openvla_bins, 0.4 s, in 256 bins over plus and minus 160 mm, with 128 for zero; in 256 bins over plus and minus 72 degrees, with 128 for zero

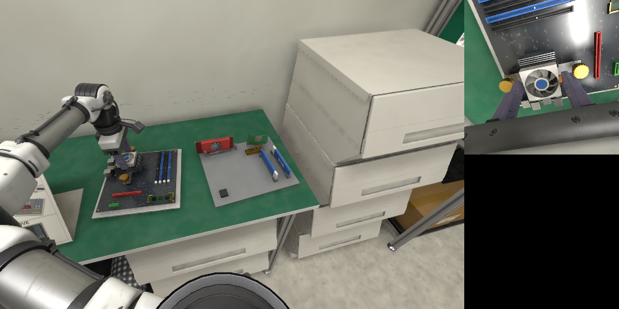R -343 10 702, 0 69 73, 15 72 -68, 61. Base. Camera 596, 0 -69 -72

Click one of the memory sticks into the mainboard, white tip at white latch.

132 119 119 128 127 127 142 128 128 128
